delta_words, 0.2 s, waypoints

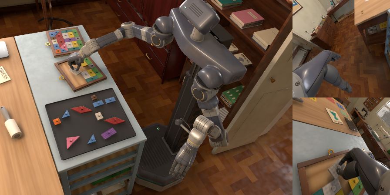R -280 1219 1228, 0 100 -1, -97 0 25, 2, tips 15 34 124, 16 59 125, 7 44 64, -10 42 58, -22 41 53. L 308 1126 574, 0 100 0, 54 0 84, 96, tips 15 12 123, 21 -106 124, 4 -106 125, -13 -107 122, -28 -104 102. Base. Camera 1296, 11 75 65, 99 -14 0

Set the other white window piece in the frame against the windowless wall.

R left 2 down 1 away 48 cw 9 close 2t501507498i501493498m500500500r500500500l501499501 L right 0 B500500500
